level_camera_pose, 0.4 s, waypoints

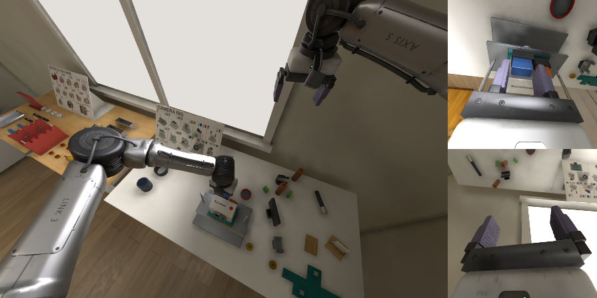R 193 232 349, 0 100 0, -99 0 16, 94. L -2 596 232, 0 100 -1, 91 0 -42, 44. Base. Camera 780, 0 80 60, 100 0 0
R548558337500600500401500516094 L500649308500600499591500458044 B500500500

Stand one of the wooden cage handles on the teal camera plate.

L500637308500600500591500458044
